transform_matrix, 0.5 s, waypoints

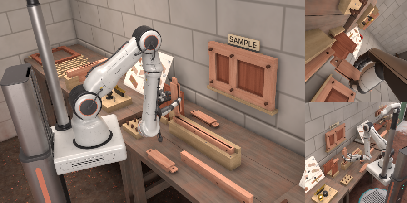R 504 263 224, 92 37 12, -37 93 0, 43, tips 22 34 177, 34 98 178, 9 99 178, -14 61 79, -31 60 72. Base. Camera 100 -1293 1044, 16 87 -46, 97 -23 -10
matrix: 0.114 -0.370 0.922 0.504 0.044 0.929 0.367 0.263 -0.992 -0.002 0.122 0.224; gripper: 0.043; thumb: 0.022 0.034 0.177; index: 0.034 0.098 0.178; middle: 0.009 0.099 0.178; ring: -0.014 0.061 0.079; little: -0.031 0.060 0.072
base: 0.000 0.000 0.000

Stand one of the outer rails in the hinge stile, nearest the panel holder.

matrix: 0.119 -0.389 0.914 0.504 0.059 0.921 0.385 0.262 -0.991 0.008 0.132 0.221; gripper: 0.029; thumb: 0.024 0.065 0.168; index: 0.032 0.081 0.174; middle: 0.008 0.085 0.173; ring: -0.014 0.062 0.079; little: -0.030 0.059 0.073
